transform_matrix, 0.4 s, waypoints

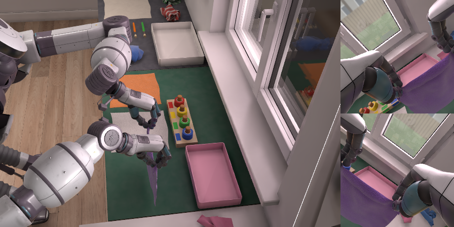R 714 -333 253, 20 4 -98, 96 21 21, 0, tips 22 51 152, 29 70 154, 6 69 153. L 692 -150 254, 21 0 -98, -98 0 -21, 0, tips 22 -50 152, 30 -70 154, 6 -67 154. Base. Camera 675 -1175 1287, 7 72 -69, 100 -6 4
right matrix: -0.209 0.956 0.204 0.714 0.978 0.205 0.042 -0.333 -0.002 0.208 -0.978 0.253; gripper: 0.000; thumb: 0.022 0.051 0.152; index: 0.029 0.070 0.154; middle: 0.006 0.069 0.153
left matrix: -0.001 -0.978 0.207 0.692 -1.000 0.001 0.000 -0.150 0.000 -0.207 -0.978 0.254; gripper: 0.000; thumb: 0.022 -0.050 0.152; index: 0.030 -0.070 0.154; middle: 0.006 -0.067 0.154
base: 0.000 0.000 0.000

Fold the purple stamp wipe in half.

right matrix: -0.210 0.957 0.198 0.696 0.978 0.206 0.042 -0.335 0.000 0.203 -0.979 0.237; thumb: 0.023 0.059 0.150; index: 0.029 0.063 0.152; middle: 0.006 0.068 0.152
left matrix: 0.001 -0.979 0.204 0.675 -1.000 0.000 0.004 -0.152 -0.004 -0.204 -0.979 0.239; thumb: 0.022 -0.059 0.149; index: 0.030 -0.063 0.152; middle: 0.006 -0.065 0.153
